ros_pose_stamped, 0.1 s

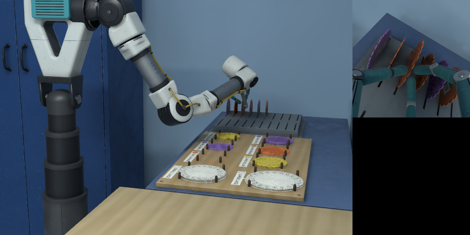R 611 -548 877, 79 0 -61, -1 -100 -1, 11, tips 0 -13 200, 10 6 200, -10 6 200. Base. Camera -1578 -878 1300, 94 27 -22, 28 -96 0
pose: {position: {x: 0.6106, y: -0.5475, z: 0.8772}, orientation: {x: -0.897, y: 0.005, z: -0.443, w: 0.001}}
gripper: {position: 0.0111}
thumb: {thumb_x: 0.0000, thumb_y: -0.0131, thumb_z: 0.1999}
index: {index_x: 0.0099, index_y: 0.0058, index_z: 0.1998}
middle: {middle_x: -0.0098, middle_y: 0.0057, middle_z: 0.1997}
base: {forward: 0.0000, left: 0.0000, turn_left: 0.000}

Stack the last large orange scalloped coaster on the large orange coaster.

pose: {position: {x: 0.6176, y: -0.5479, z: 0.8723}, orientation: {x: -0.896, y: 0.004, z: -0.443, w: -0.001}}
gripper: {position: 0.0012}
thumb: {thumb_x: 0.0000, thumb_y: -0.0073, thumb_z: 0.1998}
index: {index_x: 0.0050, index_y: 0.0028, index_z: 0.1998}
middle: {middle_x: -0.0049, middle_y: 0.0028, middle_z: 0.1997}
base: {forward: -0.0001, left: 0.0000, turn_left: 0.000}
